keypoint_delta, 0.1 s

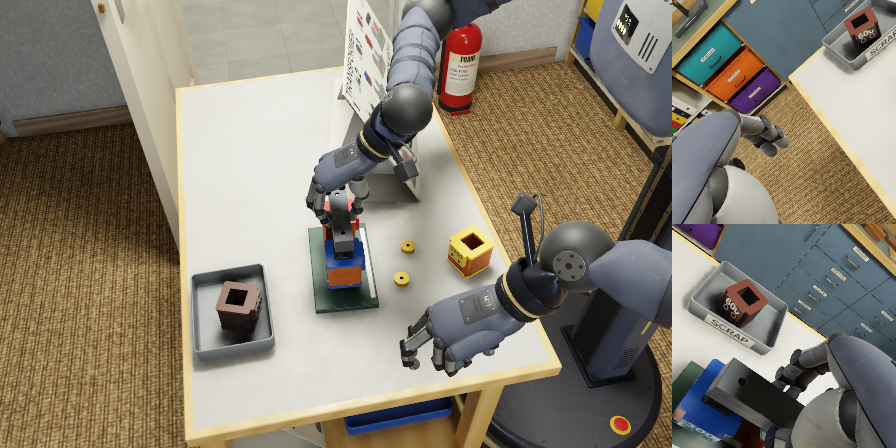R -14 742 678, 0 100 0, -99 0 -11, 24, tips 16 26 124, 24 66 125, 7 66 125, -10 43 56, -22 42 51. L 126 686 390, 0 100 0, 99 0 10, 81, tips 15 1 124, 24 -94 125, 6 -95 126, -10 -40 66, -21 -39 60. Base. Camera 888, -2 75 66, 100 3 0

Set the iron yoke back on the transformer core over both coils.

R500507500485500498514500501t502526491i498487496m499487495r500499500l500500500 L501500500495499500504499501t500500500i500499500m500500500r500500500l500500500 B500500500
